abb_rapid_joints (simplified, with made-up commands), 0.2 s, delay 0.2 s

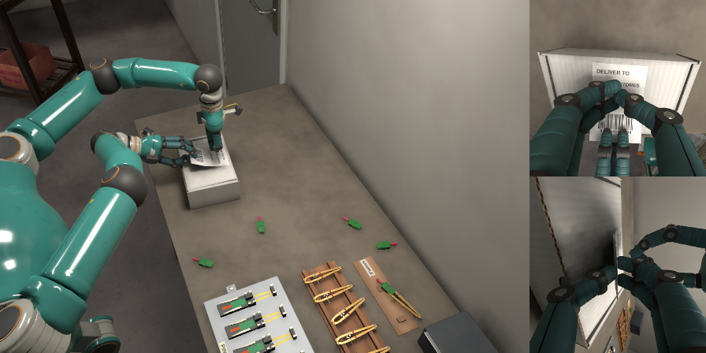R joints 135 -14 -97 61 49 -96 117, 504 253 110, 91 -14 -40, 40 -6 92, 0, tips 0 -9 144, 12 5 146, -12 4 146. L joints 108 66 -66 86 -87 99 -54, 577 241 119, 1 3 -100, -16 -99 -3, 0, tips 0 4 144, 12 -4 146, -12 -4 146. Torso joints 381. Base. Camera 307 -679 986, 29 63 -72, 91 -42 -1
T_ROB_R: MoveAbsJ [135.0,-14.4,-97.5,60.7,49.4,-95.6,117.0], v10, fine, tool0;
T_ROB_R: g_MoveTo 0.0;
T_ROB_R: Set_thumb [0.0,-8.6,144.2];
T_ROB_R: Set_index [11.5,5.4,145.7];
T_ROB_R: Set_middle [-11.5,4.4,146.3];
T_ROB_L: MoveAbsJ [108.3,65.7,-65.6,86.1,-86.7,98.6,-53.5], v10, fine, tool0;
T_ROB_L: g_MoveTo 0.0;
T_ROB_L: Set_thumb [0.0,3.9,144.0];
T_ROB_L: Set_index [11.5,-4.2,146.0];
T_ROB_L: Set_middle [-11.5,-4.1,146.1];
Set_torso [381.3];
Set_base [0.0,0.0,0.0];

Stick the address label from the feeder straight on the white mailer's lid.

T_ROB_R: MoveAbsJ [133.7,-15.0,-97.4,60.5,49.3,-95.4,117.4], v30, fine, tool0;
T_ROB_R: Set_thumb [0.0,-4.3,142.7];
T_ROB_R: Set_index [11.5,-0.3,143.0];
T_ROB_R: Set_middle [-11.5,-1.0,143.3];
T_ROB_L: MoveAbsJ [104.9,65.2,-66.4,87.2,-88.7,95.1,-53.0], v100, fine, tool0;
T_ROB_L: Set_thumb [0.0,3.2,144.0];
T_ROB_L: Set_index [11.5,-3.0,145.9];
T_ROB_L: Set_middle [-11.5,-3.6,146.1];
